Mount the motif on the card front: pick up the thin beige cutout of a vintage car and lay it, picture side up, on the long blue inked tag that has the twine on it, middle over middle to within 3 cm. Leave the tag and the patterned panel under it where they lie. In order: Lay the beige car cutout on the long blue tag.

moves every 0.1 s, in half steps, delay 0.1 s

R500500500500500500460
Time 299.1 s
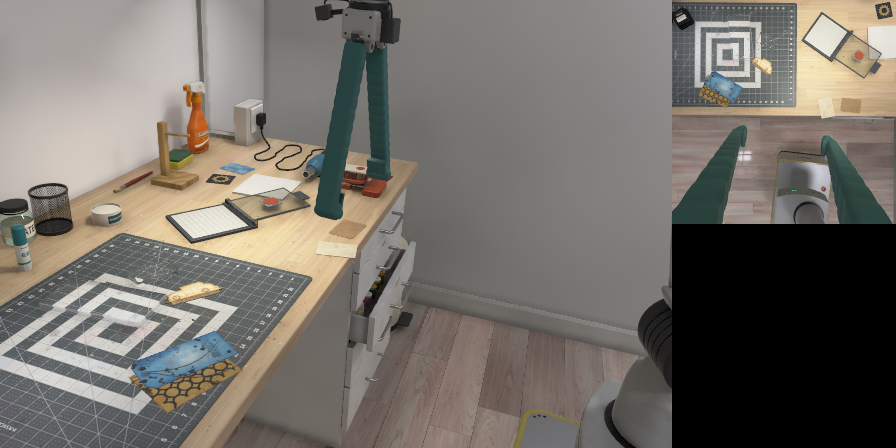C525 R514601497500600500545500590190e643491486

R494510500500496500460
R486524500500490500460
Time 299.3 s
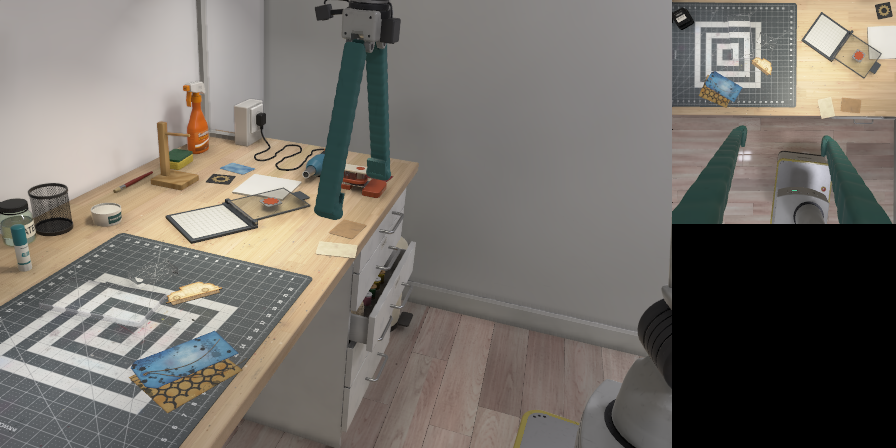C525 R514602497500600500544500590190e643491486

R472540500500482500500
R459552502500474500500
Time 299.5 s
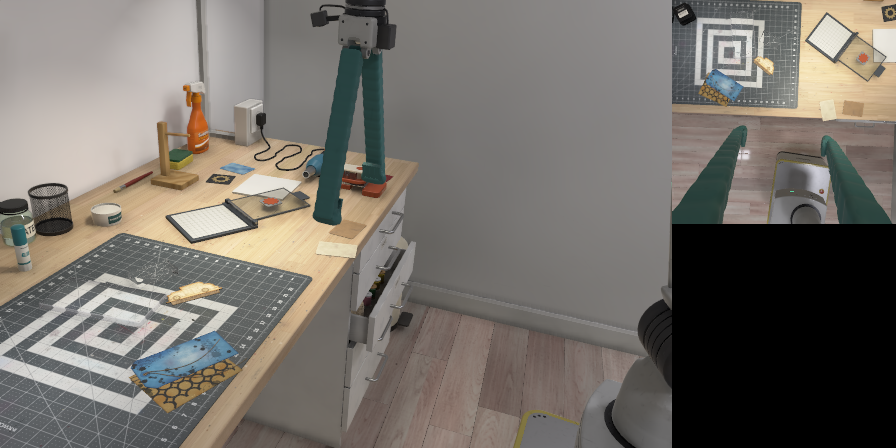C525 R512605497500600500540500592187e641492486

R445562502500468500460
R435564504499466501460
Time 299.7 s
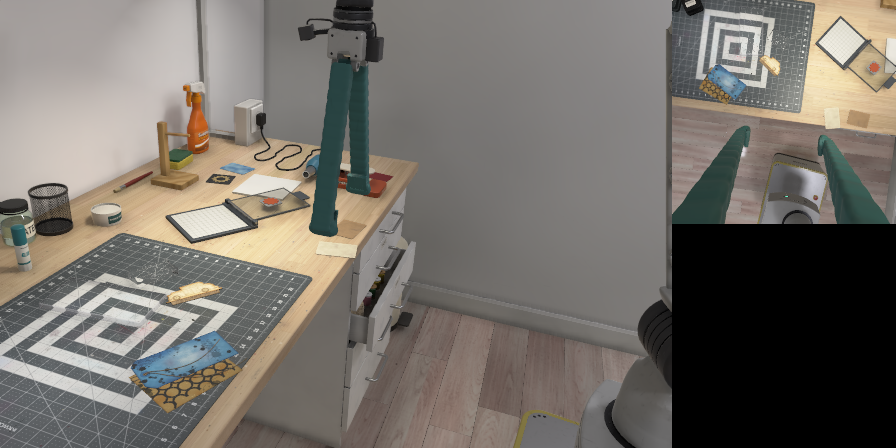C525 R508611498501600500530500595170e636493487

R426560504500464503460
R424554504500464503460
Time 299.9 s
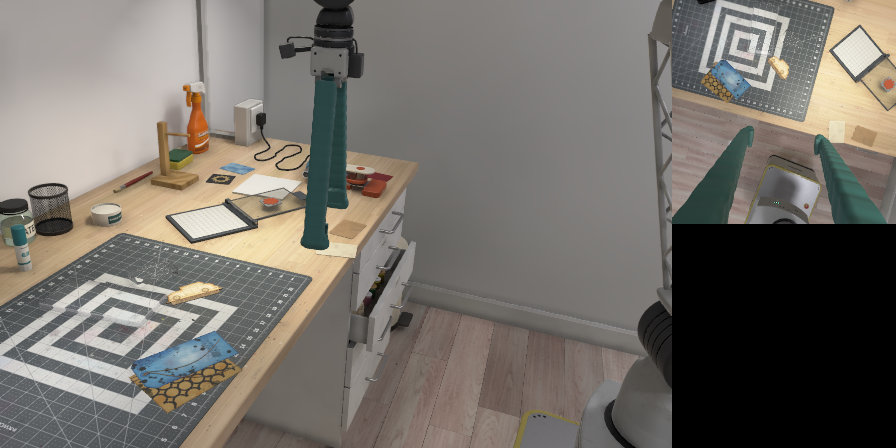C525 R500618498501600500517500599152e628495487

R419548502500464503460
R417544505500466503460
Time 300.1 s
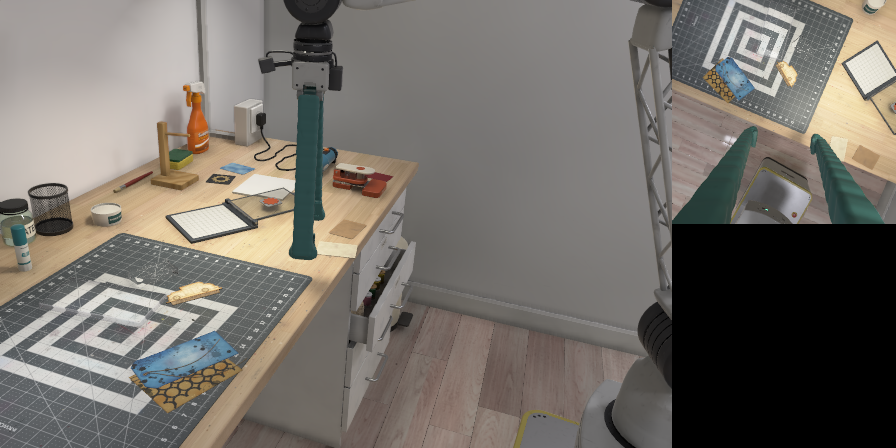C525 R492623498501600500504500600134e620498488

R415540504500466503460
R412538504500464503460
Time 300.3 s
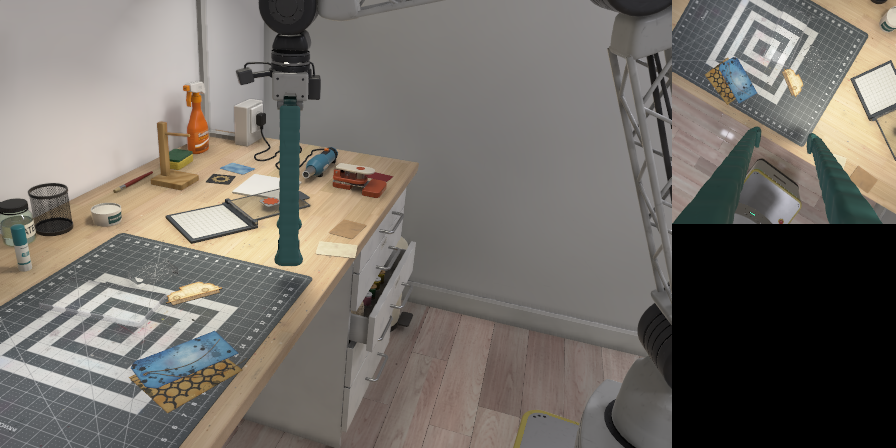C525 R483628499501600500491500600116e611501489

R412534504500464503468
R411532505500464503500
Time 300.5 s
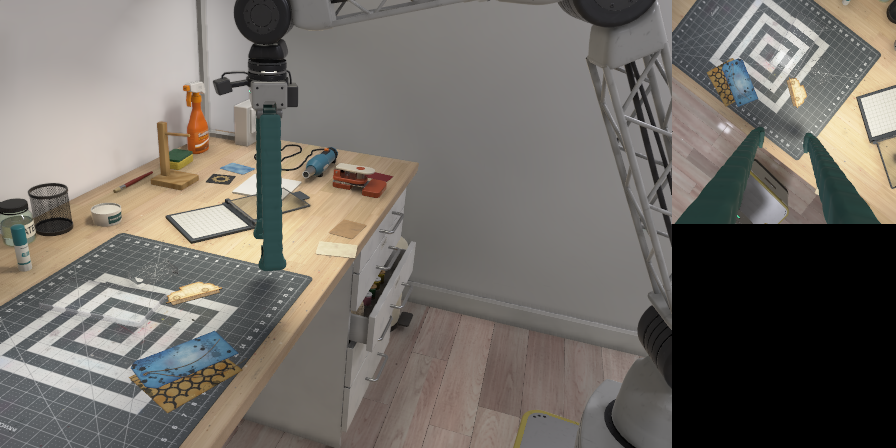C525 R473632499501600500477501597098e601506489

R412532504500464503500
R412536504500464503500
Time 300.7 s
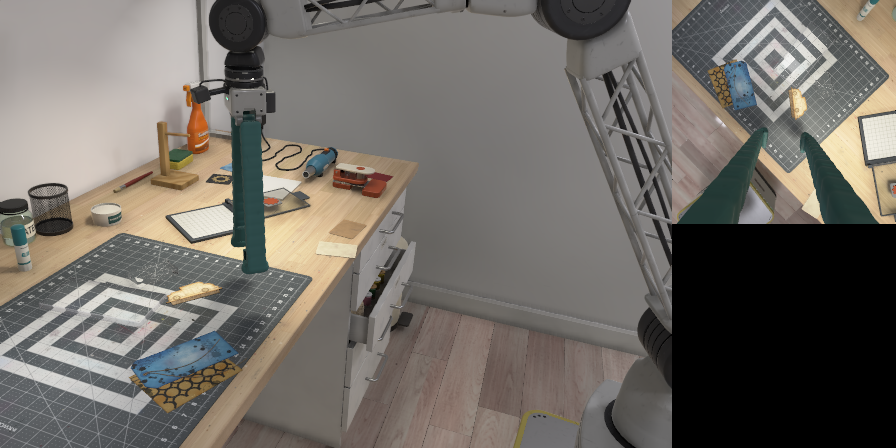C525 R464635500502600500464501593081e592511490

R421536504501470504500
R434536505501478504500
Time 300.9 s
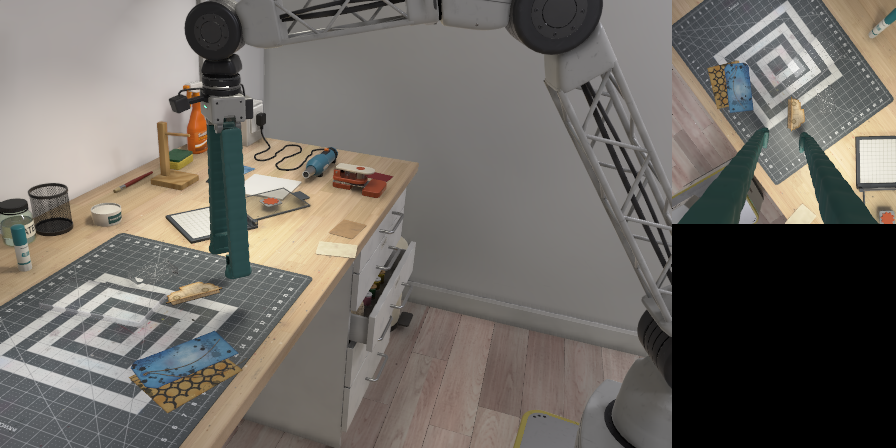C525 R455639500502600500452501588080e582517490

R449528503500488503500
R465526502
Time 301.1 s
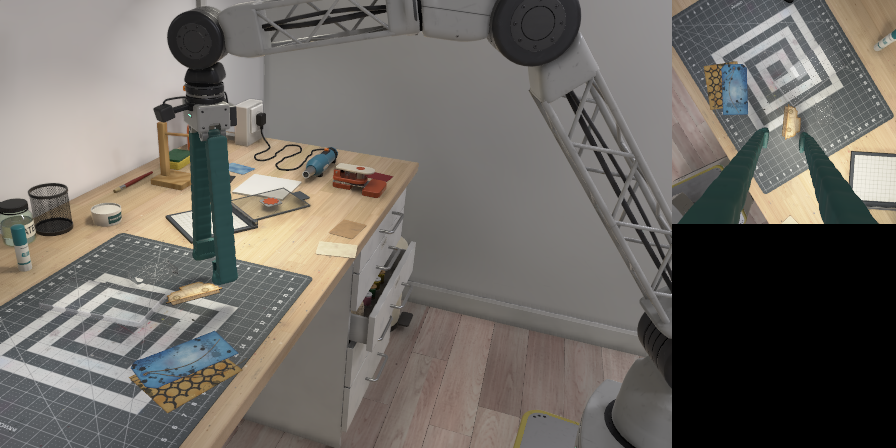C525 R448643500501600500446500584080e576521491

R480516500
R490506502
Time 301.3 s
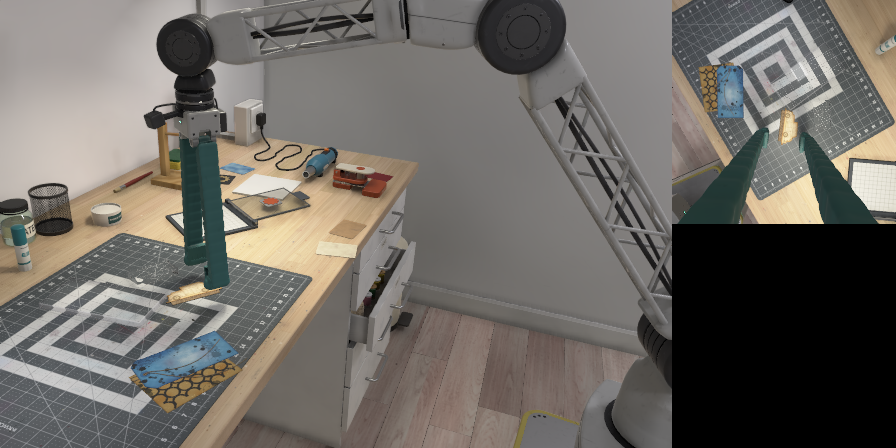C525 R445645500502600500446501584080e571525491

R496502501500500503500
hold
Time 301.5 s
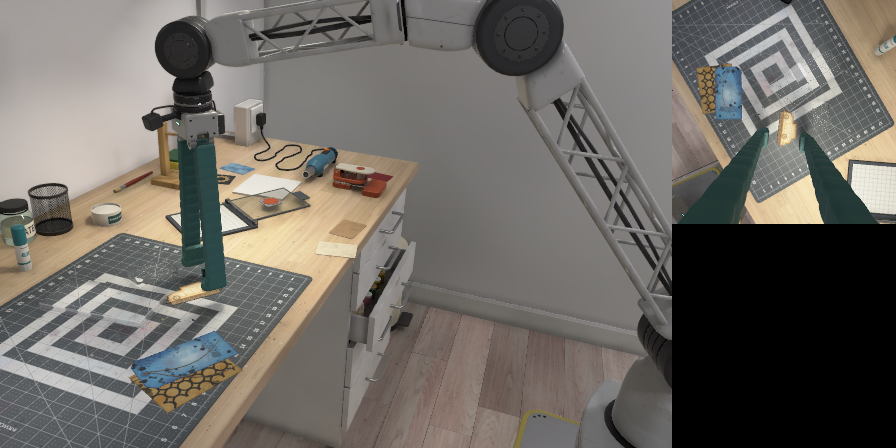C525 R444646501501600500446500584080e570525491

hold
R500500500499500501475
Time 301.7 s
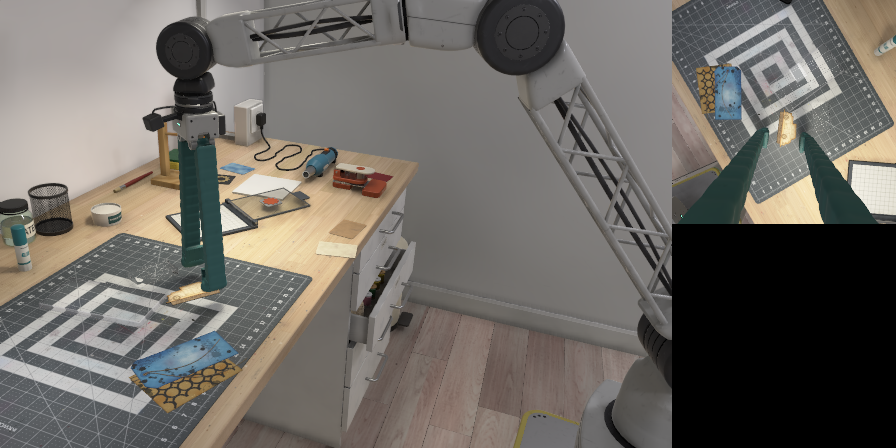C525 R444646500500600500446500584080e571525491

R494508503
R487516504500500500500
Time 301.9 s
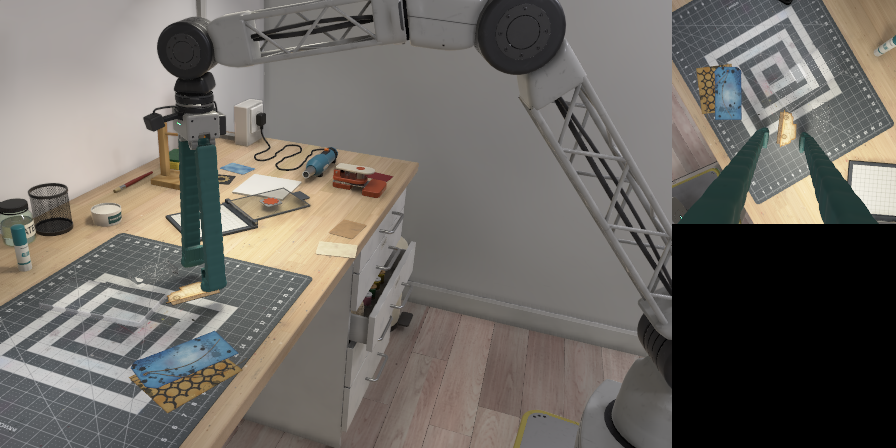C525 R444646501500600500446500584080e571525491

R487524504
R492526503
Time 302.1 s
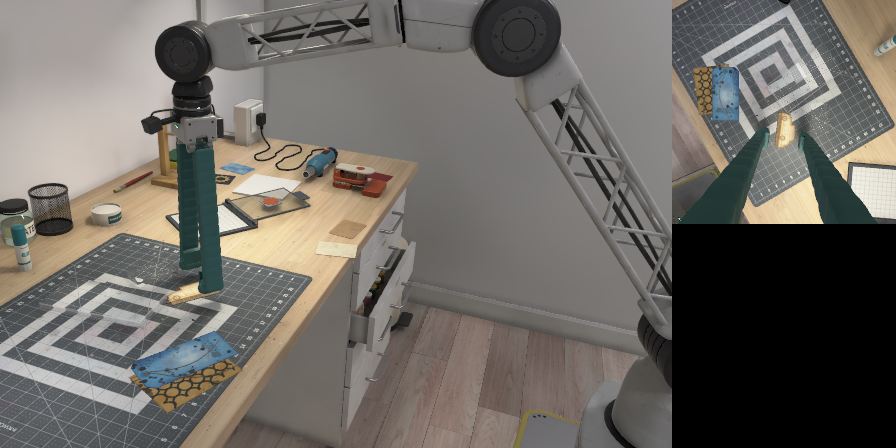C525 R442648501500600500446501584073e570526492

R496522501
R500518500
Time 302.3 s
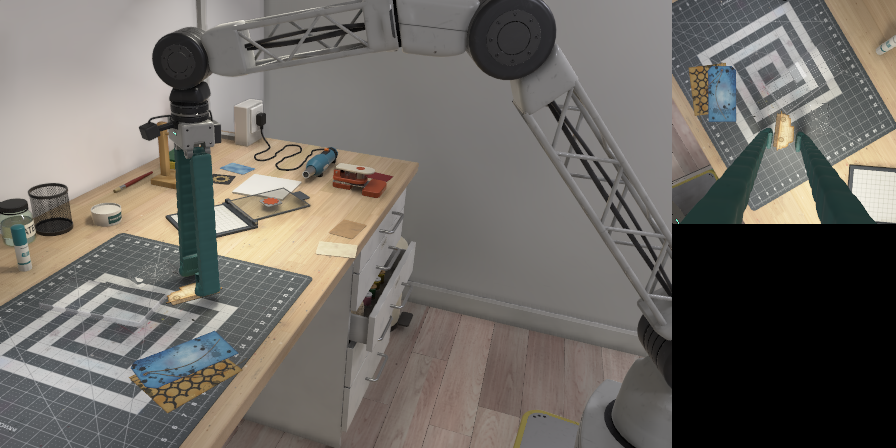C525 R441651501500600500446501584056e568527492

R500512500
R500510500
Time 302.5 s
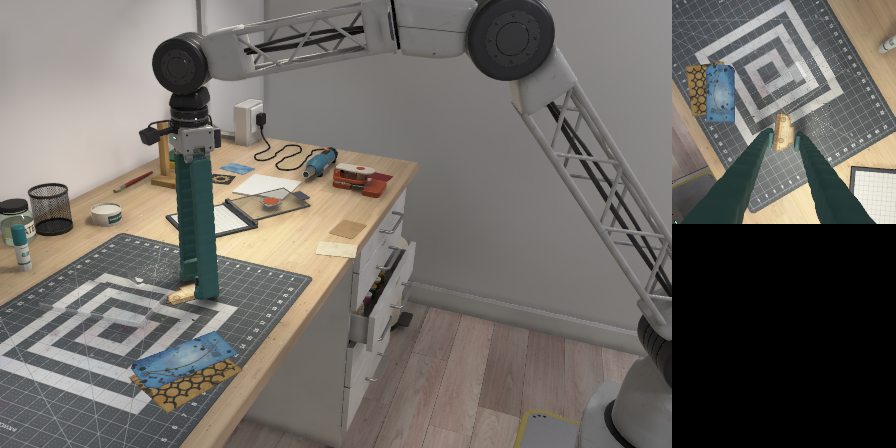C525 R442653501500600500446500584055e568527492

R500508500
R500504500
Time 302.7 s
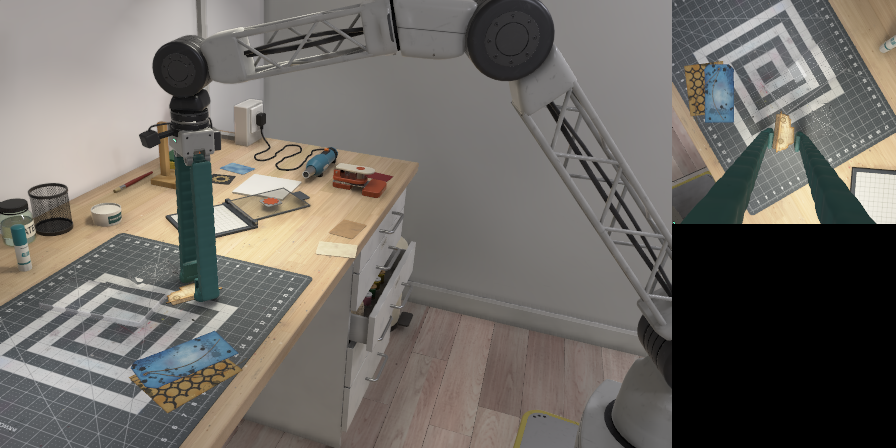C525 R441654501500600500446500584055e568527492

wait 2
R500502500500500500490
R500500500500500500490
R500500500500500500490
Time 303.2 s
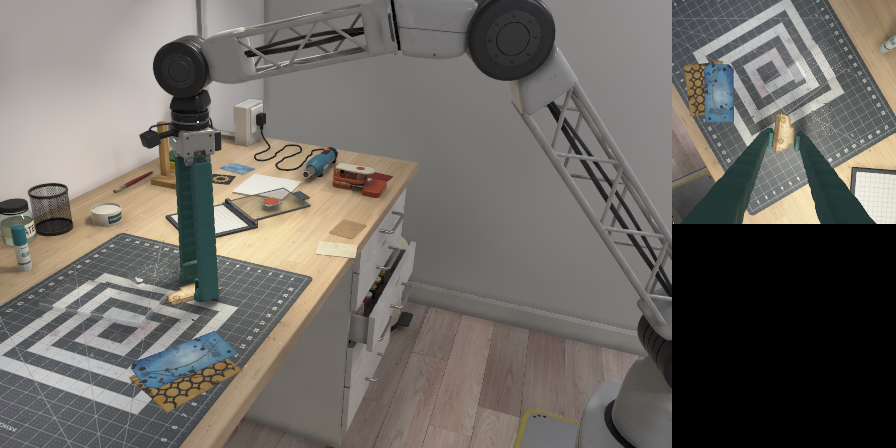C525 R441654501500600500446500584055e568527492

hold
R501500501500500500490
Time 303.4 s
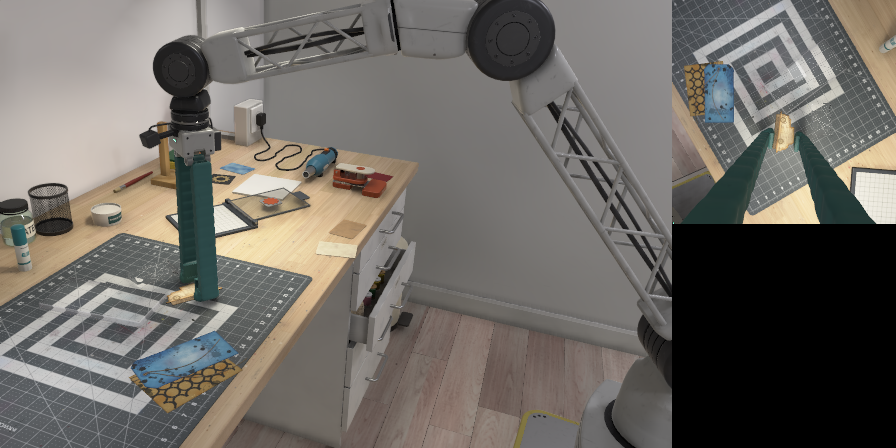C525 R441654501500600500446500584049e568527492

hold
hold
hold
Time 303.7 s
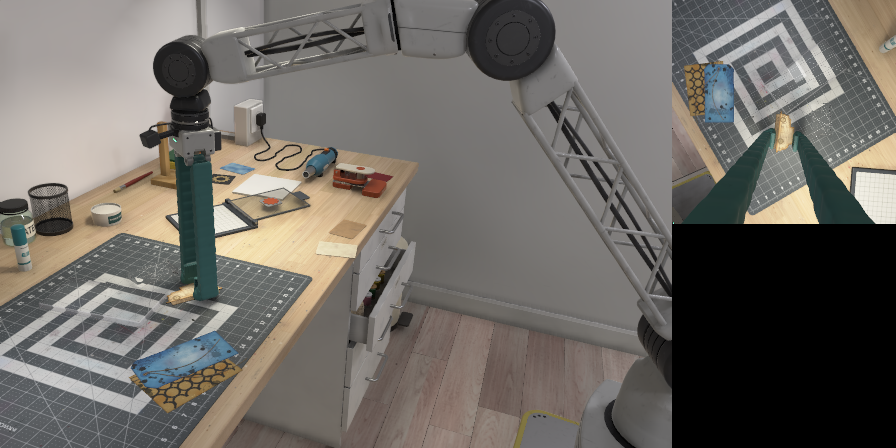C525 R441654501500600500446500584045e568527492

hold
hold
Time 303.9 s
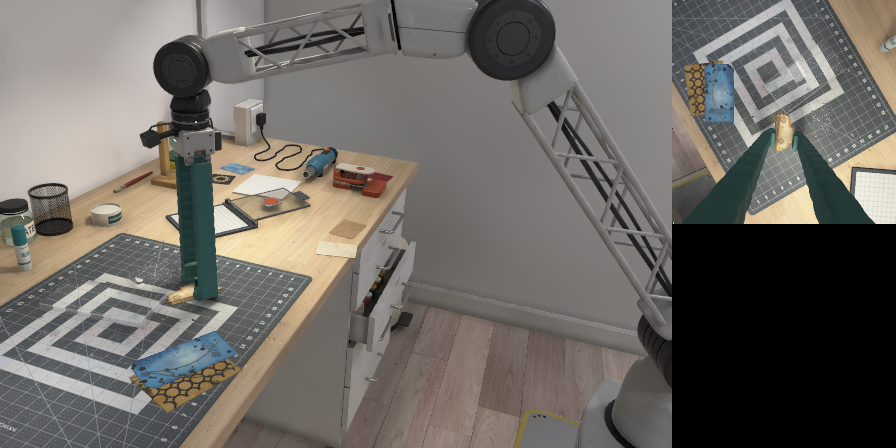C525 R441654501500600500446500584043e568527492

hold
R500498500
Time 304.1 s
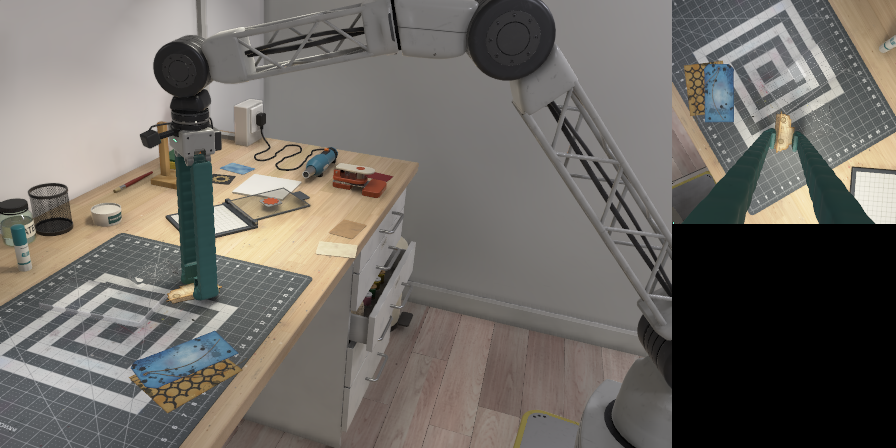C525 R441654501500600500446500584043e568527492

R500494500
R500486500
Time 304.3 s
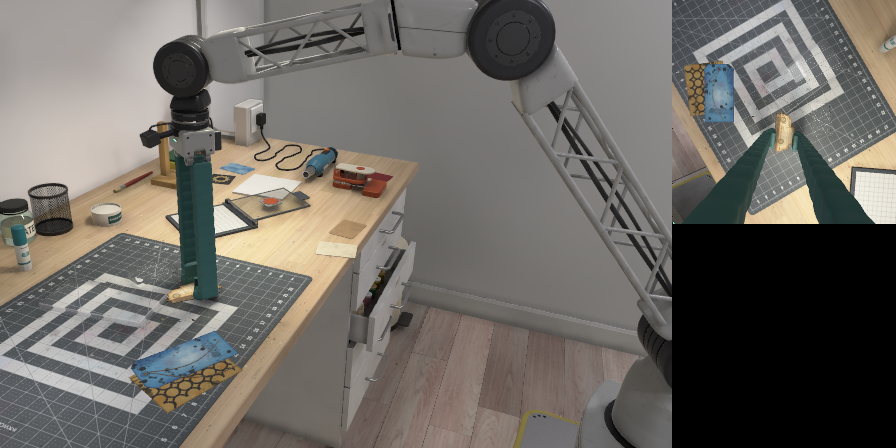C525 R441653501500600500446500584043e568527492

R500478500
R500472500
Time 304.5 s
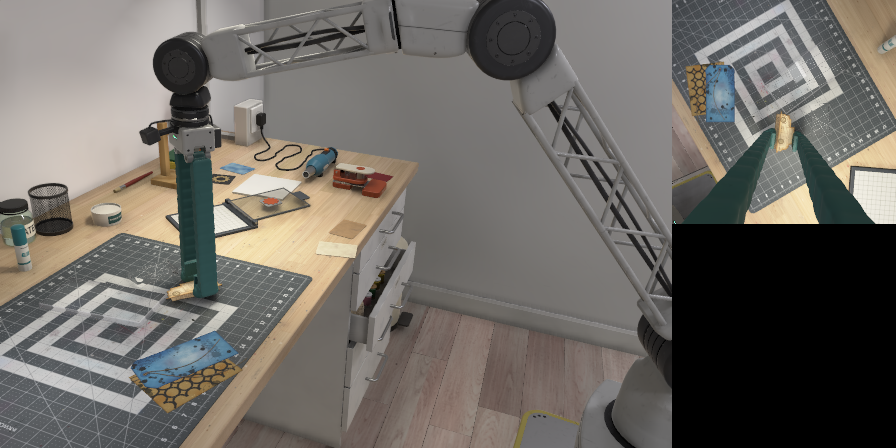C525 R441652501500600500446500584043e568527492

R500470500
R500478500
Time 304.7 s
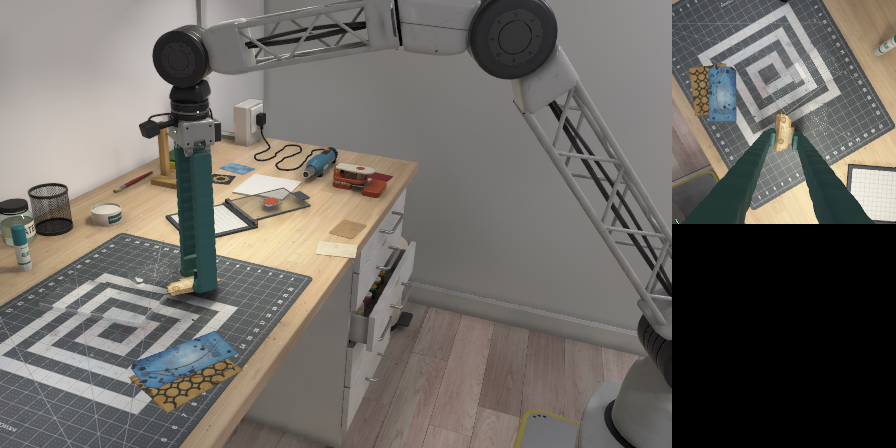C525 R441649501500600500446500584043e569527492

hold
hold
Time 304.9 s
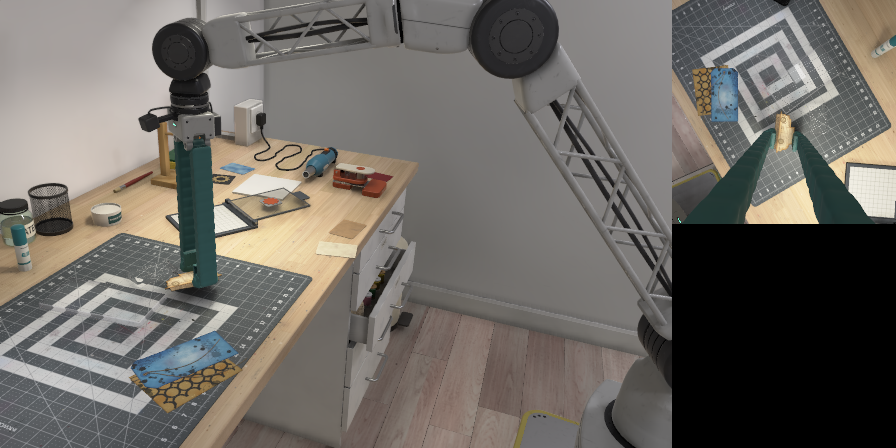C525 R441647501500600500446500584043e569526492

hold
R503494486500498500500
R505486469
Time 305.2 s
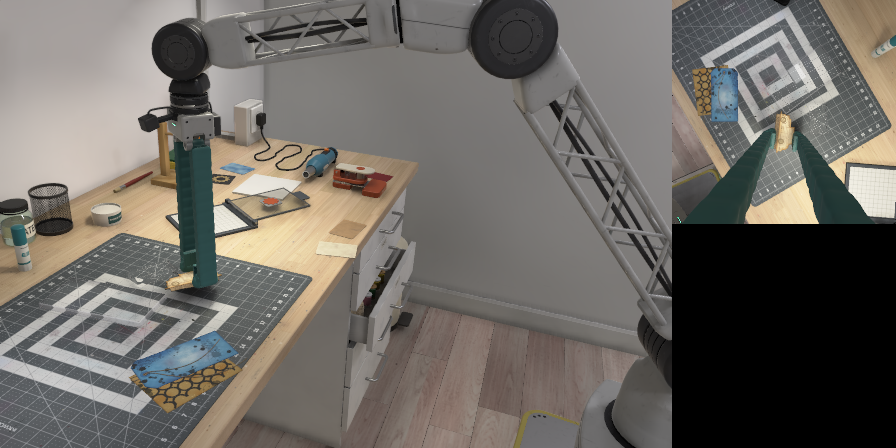C525 R441647501500600500446500584043e569527492

R509480448500496500500
R511480432500496500500
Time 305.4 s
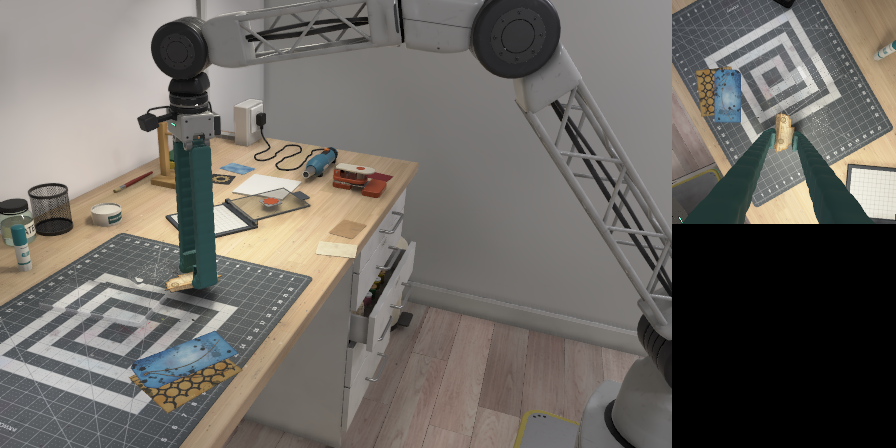C525 R442645498500600500445500584043e570526490

R513482415500494500500
R514486408500494500500
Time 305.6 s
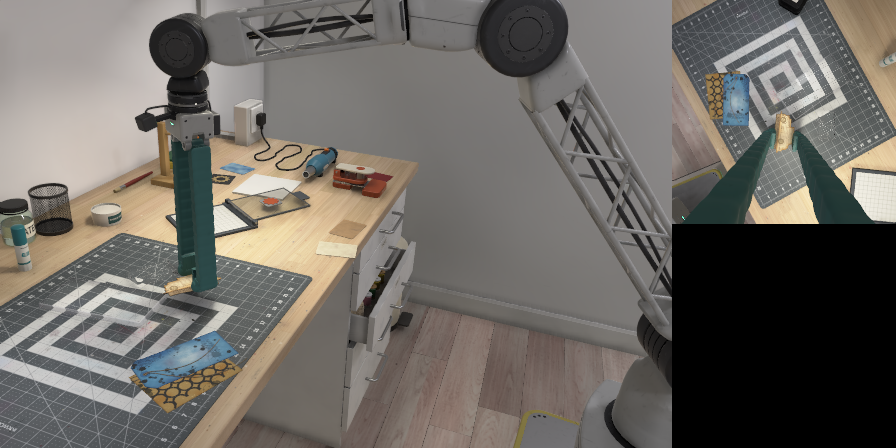C525 R443643491500600500444500583043e571525487

R514492405499494499500
R514498405497494500500
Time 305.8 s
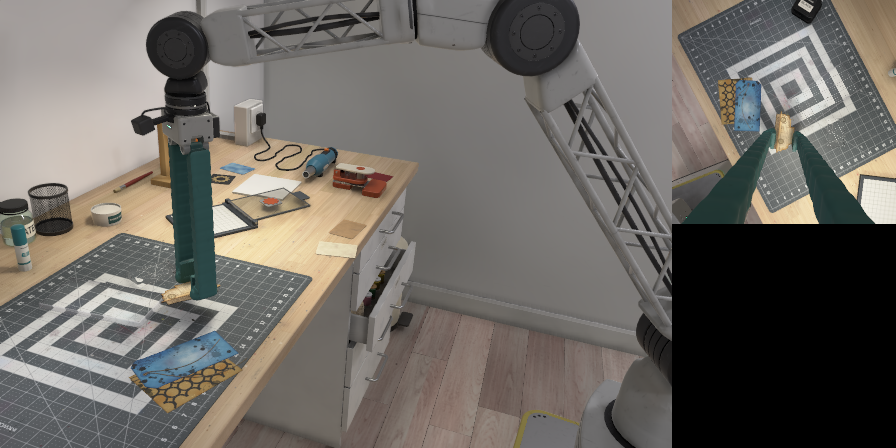C525 R444642481500600501442499581043e573523482

R514506405497494500500
R514512408497494500500
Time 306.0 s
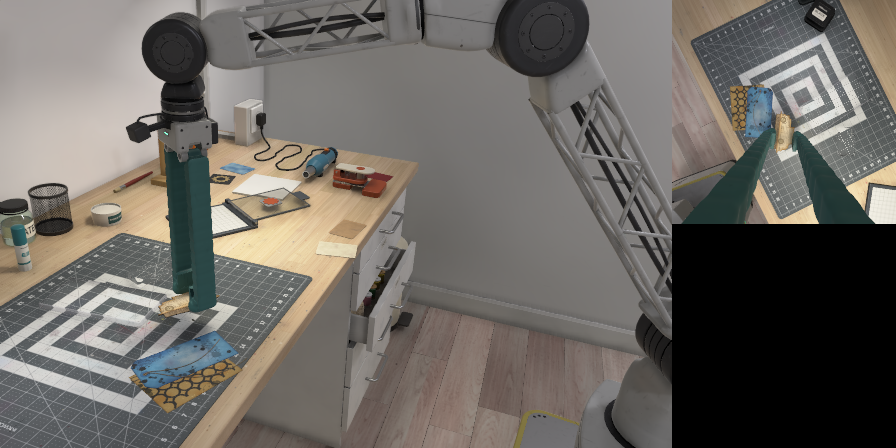C525 R446642471500600501440499580043e574523477

R512524422499494499500
R509528439
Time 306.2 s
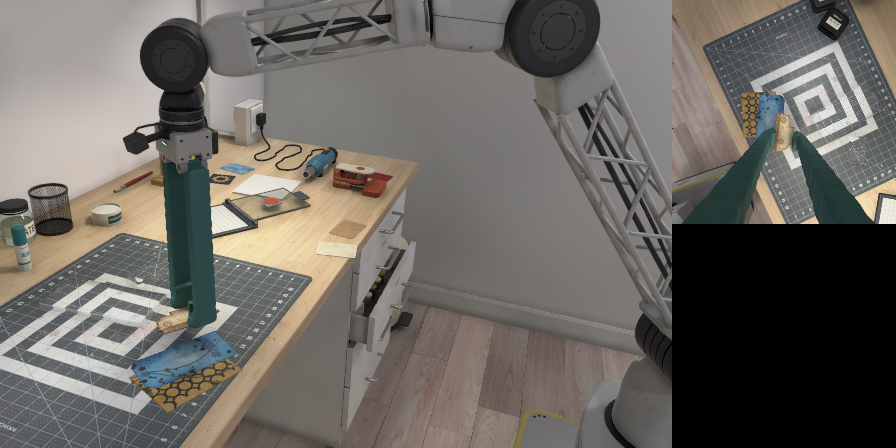C525 R447643461500600501438499579043e575522473

R507532459497498500500
R504532476497498500500
